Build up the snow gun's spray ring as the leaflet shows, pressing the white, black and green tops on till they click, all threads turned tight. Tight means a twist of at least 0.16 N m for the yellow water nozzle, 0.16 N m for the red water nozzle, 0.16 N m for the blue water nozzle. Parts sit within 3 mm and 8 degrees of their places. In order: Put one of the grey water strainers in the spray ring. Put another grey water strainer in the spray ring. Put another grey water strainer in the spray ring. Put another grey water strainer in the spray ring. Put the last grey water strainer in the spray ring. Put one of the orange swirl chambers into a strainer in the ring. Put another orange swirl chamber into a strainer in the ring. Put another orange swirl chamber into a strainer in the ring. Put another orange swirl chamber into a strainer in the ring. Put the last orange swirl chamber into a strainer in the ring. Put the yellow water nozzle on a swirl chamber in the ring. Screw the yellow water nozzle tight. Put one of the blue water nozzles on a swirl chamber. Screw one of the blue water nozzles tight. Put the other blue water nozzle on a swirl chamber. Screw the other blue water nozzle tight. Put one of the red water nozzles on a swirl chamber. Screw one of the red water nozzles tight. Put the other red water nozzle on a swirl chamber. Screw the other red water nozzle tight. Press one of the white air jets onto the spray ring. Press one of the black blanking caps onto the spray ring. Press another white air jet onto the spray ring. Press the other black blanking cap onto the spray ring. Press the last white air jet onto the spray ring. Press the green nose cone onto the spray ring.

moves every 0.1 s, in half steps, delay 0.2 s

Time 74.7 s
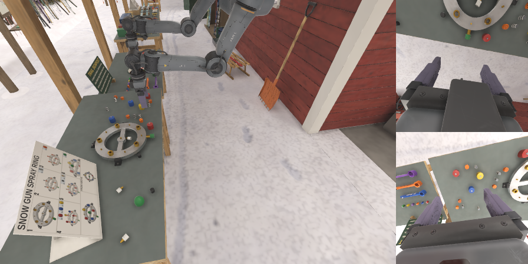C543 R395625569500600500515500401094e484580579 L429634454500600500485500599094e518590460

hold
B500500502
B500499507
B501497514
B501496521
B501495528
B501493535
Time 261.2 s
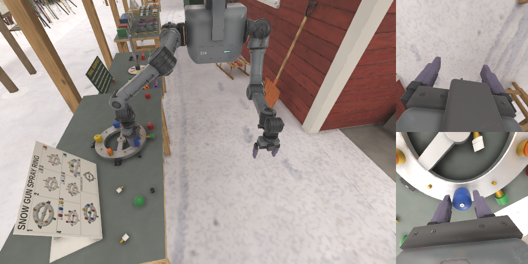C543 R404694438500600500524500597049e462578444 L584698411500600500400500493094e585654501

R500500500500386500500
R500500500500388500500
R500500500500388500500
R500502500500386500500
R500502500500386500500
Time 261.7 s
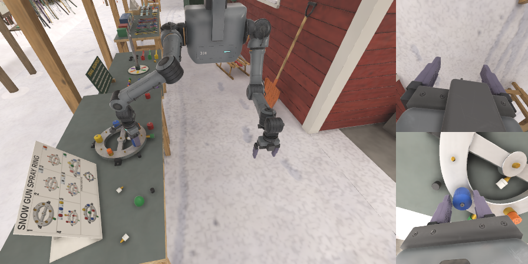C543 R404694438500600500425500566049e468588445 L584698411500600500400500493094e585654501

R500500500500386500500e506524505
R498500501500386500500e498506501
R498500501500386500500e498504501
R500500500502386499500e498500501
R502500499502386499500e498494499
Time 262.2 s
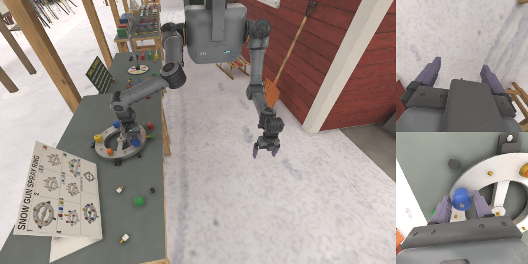C543 R404694438500600500407499464049e471595446 L584698411500600500400500493094e585654501

R500500500500386500500e500500500
R498500501500386500500e500502500
R501500502500386500500e498504501
R500500500500412500500
R500500500500458500500
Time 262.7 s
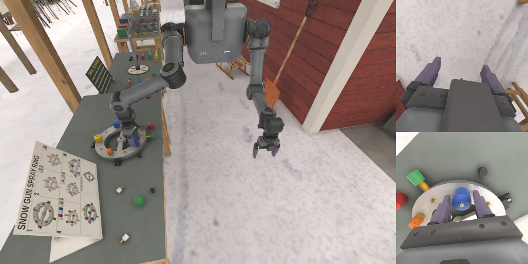C543 R404694438500600500489500401049e471595446 L584699411500600500400500493094e585654501

hold
hold
R500500500500502500483
hold
hold
hold
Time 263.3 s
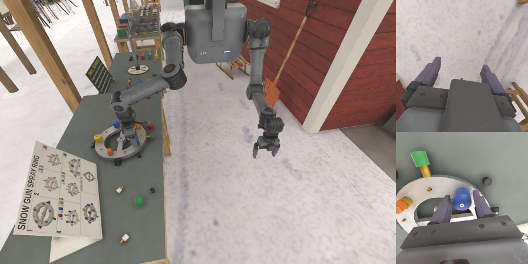C543 R404694438500600500518500402049e471597446 L584698411500600500400500493094e585654501

hold
hold
R500500500500506500500
R500500500500544500494
R500500500500586500500
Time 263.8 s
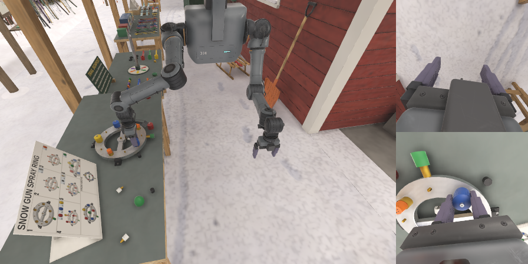C543 R404694438500600500517500402038e471597446 L584698411500600500400500493094e585654501

R500500500500604500500e485466492
R500500500500606500500
R500500500500606500500
R500500500500606500500
R500500500500606500500
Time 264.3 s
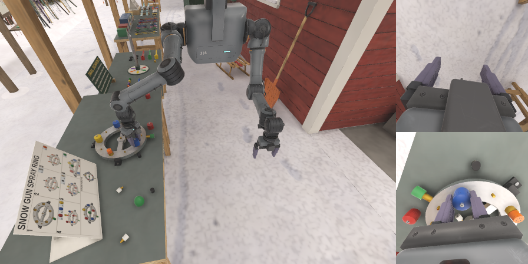C543 R404694438500600500438500421038e469591445 L584698411500600500400500493094e585654501

R500500500500608500500e478462496
R500500500500606500500
R500500500500606500500
R500500500498606501500
R500500500498606501500
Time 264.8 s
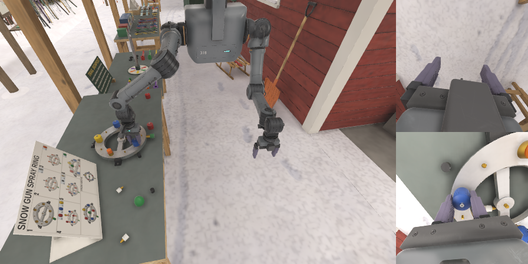C543 R404695438500600500401500511038e464581444 L584699411500600500400500493094e585654501

R500500500500606500500e471462502
R500500500500608500500e478472502 Le500504500
R500500500500608500500e490488501
R500500500500606500500e502500499
R500500500500606500500e502500499
